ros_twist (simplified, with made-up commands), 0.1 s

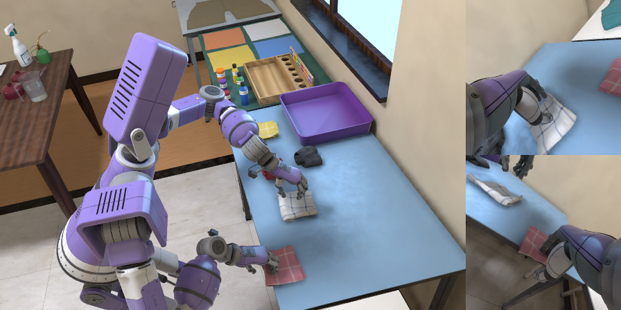R 377 -109 777, 17 1 -98, 98 7 18, 45, tips 15 17 125, 21 77 126, 4 77 126, -13 77 122. L 515 99 864, 3 -1 -100, -95 32 -3, 37, tips 15 -21 125, 21 -72 125, 4 -73 125, -13 -73 121. Base. Camera 367 -804 1876, -2 75 -66, 99 -9 -13

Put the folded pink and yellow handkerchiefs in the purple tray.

right_twist: {linear: {x: 0.011, y: -0.008, z: -0.014}, angular: {x: 0.02, y: -0.59, z: 0.00}}
right_gripper: {position: 0.045}
right_thumb: {thumb_x: 0.000, thumb_y: 0.000, thumb_z: 0.000}
right_index: {index_x: 0.000, index_y: 0.000, index_z: 0.000}
right_middle: {middle_x: 0.000, middle_y: 0.000, middle_z: 0.000}
right_ring: {ring_x: 0.000, ring_y: 0.000, ring_z: 0.000}
left_twist: {linear: {x: 0.000, y: 0.000, z: 0.000}, angular: {x: 0.00, y: 0.00, z: 0.00}}
left_gripper: {position: 0.036}
left_thumb: {thumb_x: 0.000, thumb_y: 0.000, thumb_z: 0.000}
left_index: {index_x: 0.000, index_y: 0.000, index_z: 0.000}
left_middle: {middle_x: 0.000, middle_y: 0.000, middle_z: 0.000}
left_ring: {ring_x: 0.000, ring_y: 0.000, ring_z: 0.000}
cmd_vel: {linear: {x: 0.000, y: 0.000}, angular: {z: 0.00}}
